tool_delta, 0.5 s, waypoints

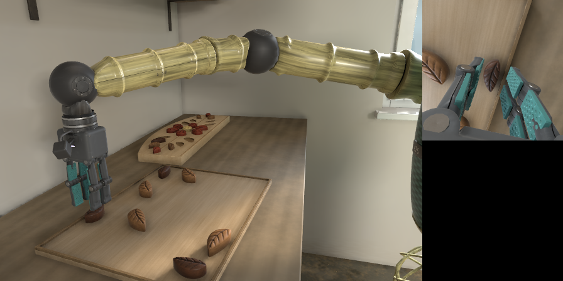R -258 298 609, 0 100 0, -91 1 42, 37. Base. Camera 362, -1 29 96, 100 2 0

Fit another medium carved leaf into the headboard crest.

R497499527500501490500 B500500500
